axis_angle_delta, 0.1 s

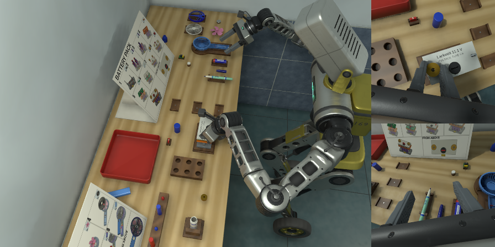R 458 -300 172, 76 31 -57, 38 -93 0, 72. L 486 149 114, 42 -26 -87, -50 -86 1, 23. Base. Camera 428 859 1224, 10 -55 -83, -99 -17 -1

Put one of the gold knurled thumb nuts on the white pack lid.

right position: 0.0 0.0 0.0
left position: 0.0 0.0 -0.5; gripper: 1.4
base: 0.0 0.0 0.0
